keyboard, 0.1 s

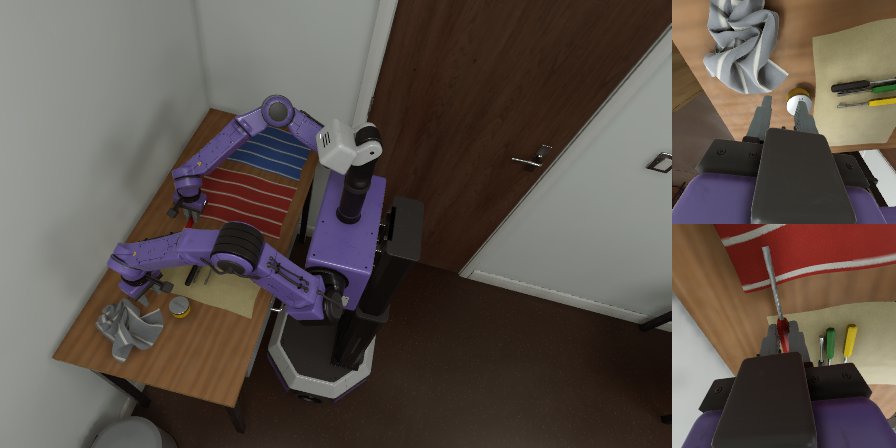R -332 1169 792, -8 100 2, 97 8 -21, 16. L -379 1114 473, 0 100 0, 53 0 85, 35. Base. Camera 1365, 11 82 56, 99 -14 0

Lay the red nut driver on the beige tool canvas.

R> d7 f1 s18 l1 x6 L> a3 f1 s1 q1
